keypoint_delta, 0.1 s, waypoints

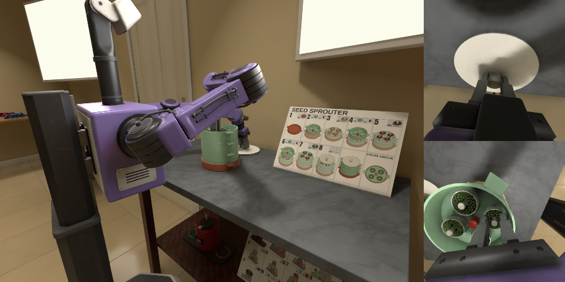R 9 220 902, 0 100 0, -41 0 -91, 26. L 175 365 1140, 29 93 24, -64 0 77, 31. Base. Camera 396, -1 28 96, 100 4 0

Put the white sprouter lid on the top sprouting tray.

R498478494 L500471499520500477481500524 B500500500
